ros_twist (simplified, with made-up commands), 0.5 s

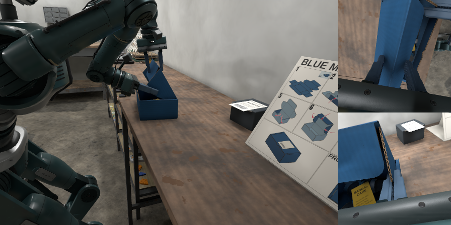R 436 -57 112, 91 -16 -38, -16 -99 3, 2. L 476 46 175, 14 -3 -99, -97 22 -14, 40. Base. Camera 181 -793 339, 37 85 -37, 92 -39 2

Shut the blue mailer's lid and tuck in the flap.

right_twist: {linear: {x: 0.000, y: 0.000, z: 0.000}, angular: {x: 0.00, y: 0.00, z: -0.01}}
right_gripper: {position: 0.000}
left_twist: {linear: {x: 0.005, y: -0.003, z: -0.002}, angular: {x: -0.04, y: -0.17, z: 0.01}}
left_gripper: {position: 0.038}
cmd_vel: {linear: {x: 0.000, y: 0.000}, angular: {z: 0.000}}
